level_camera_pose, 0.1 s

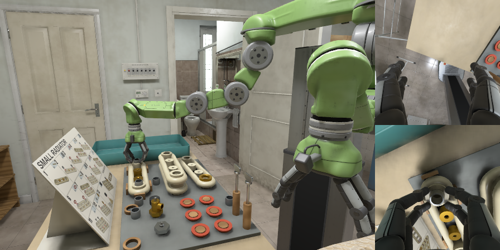R -259 390 1023, 0 100 -1, 100 0 -8, 30, tips 18 -23 147, 18 23 146, -18 23 146, -18 -23 146. L 231 247 348, 0 100 0, -57 0 82, 126, tips 18 74 147, 18 -74 147, -18 -74 147, -18 74 147. Base. Camera 458, 0 21 98, 100 2 0
R435597506500600499600500492030t500500500i500500500m500500500r500500500 L558562337500600500443500582126t500500500i500500500m500500500r500500500 B500500500

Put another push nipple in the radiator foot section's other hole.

R436593505500600499600500492050t500489500i500511500m500513501r500487501
